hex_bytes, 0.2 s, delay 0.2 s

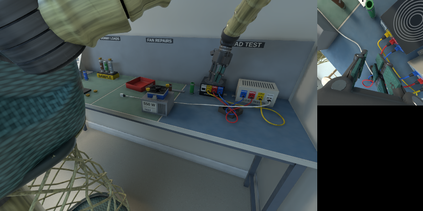R 308 309 824, -19 98 -4, 97 20 17, 26. Base. Camera 1318, -1 50 86, 100 2 0

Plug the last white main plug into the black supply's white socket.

9535D086786C7BB6E0C44800800800
